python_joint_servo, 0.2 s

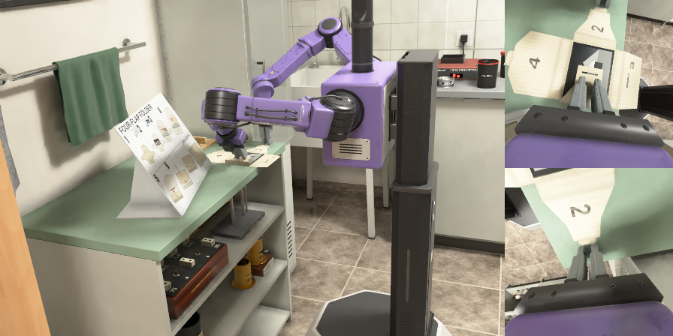R joints 132 40 36 113 92 71 -54, 461 -217 13, 0 -4 -100, 100 -6 0, 12. L joints 106 33 63 103 113 46 -55, 475 -14 30, -2 -59 -81, -100 5 -1, 15. Torso joints 651. Base. Camera -295 1541 626, 40 -85 -35, -91 -40 -8
right.servo_j([2.306, 0.698, 0.625, 1.972, 1.611, 1.236, -0.946])
right.gripper.move(0.012)
left.servo_j([1.857, 0.580, 1.104, 1.801, 1.967, 0.805, -0.955])
left.gripper.move(0.015)
torso.move(0.651)
base.move(0.000, 0.000, 0.000)

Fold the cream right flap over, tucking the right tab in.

right.servo_j([2.296, 0.687, 0.632, 1.960, 1.617, 1.236, -0.947])
left.servo_j([1.848, 0.573, 1.099, 1.792, 1.964, 0.799, -0.955])
